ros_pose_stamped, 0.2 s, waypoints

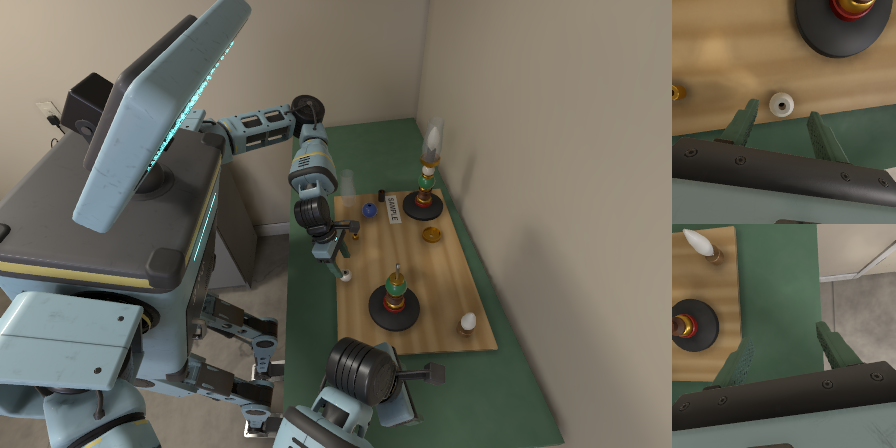R 502 -251 953, 40 8 -91, 16 -99 -1, 76. L 395 120 844, 29 -11 -95, -36 -93 0, 61. Base. Camera 419 -413 1598, -3 68 -74, 100 -4 -8
right_pose: {position: {x: 0.5020, y: -0.2514, z: 0.9530}, orientation: {x: -0.975, y: -0.079, z: -0.207, w: 0.023}}
right_gripper: {position: 0.0761}
left_pose: {position: {x: 0.3950, y: 0.1203, z: 0.8444}, orientation: {x: 0.971, y: -0.179, z: 0.152, w: 0.030}}
left_gripper: {position: 0.0609}
base: {forward: 0.0000, left: 0.0000, turn_left: 0.000}

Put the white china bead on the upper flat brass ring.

right_pose: {position: {x: 0.5020, y: -0.2514, z: 0.9535}, orientation: {x: -0.975, y: -0.079, z: -0.207, w: 0.023}}
left_pose: {position: {x: 0.3949, y: 0.1205, z: 0.8445}, orientation: {x: 0.971, y: -0.179, z: 0.152, w: 0.029}}
